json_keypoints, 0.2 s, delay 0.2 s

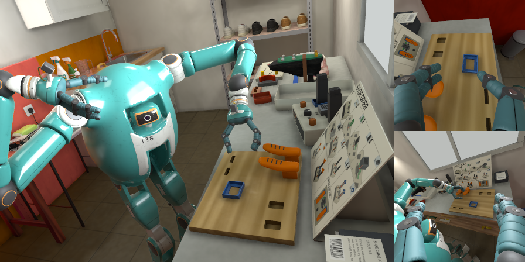R 295 -225 445, 54 76 -37, 68 -65 -34, 126, tips 0 -75 146, 12 74 147, -12 74 147. L 483 100 146, 39 -59 -70, -89 -44 -13, 68, tips 0 43 145, 12 -42 146, -12 -42 147. Base. Camera 1030 -527 644, -69 57 -44, 70 69 -20
{"right": {"points": [230.7, -315.6, 489.6, 245.1, -177.3, 469.6, 344.7, -272.0, 420.1], "thumb": [0.0, -74.9, 145.6], "index": [11.5, 73.6, 146.7], "middle": [-11.5, 73.6, 146.7]}, "left": {"points": [436.0, 171.5, 230.7, 443.7, 81.3, 140.5, 521.8, 119.5, 151.7], "thumb": [0.0, 42.9, 145.4], "index": [11.5, -41.7, 146.5], "middle": [-11.5, -42.1, 147.0]}, "base": [0.0, 0.0, 0.000]}

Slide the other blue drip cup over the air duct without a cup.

{"right": {"points": [230.8, -315.5, 489.7, 245.2, -177.2, 469.9, 344.8, -271.8, 420.3]}, "left": {"points": [450.6, 119.3, 175.7, 440.6, 29.0, 85.8, 524.7, 51.9, 96.4], "thumb": [0.0, 43.2, 145.4], "index": [11.5, -42.0, 146.5], "middle": [-11.5, -42.5, 147.0]}, "base": [-0.2, -0.1, 0.000]}
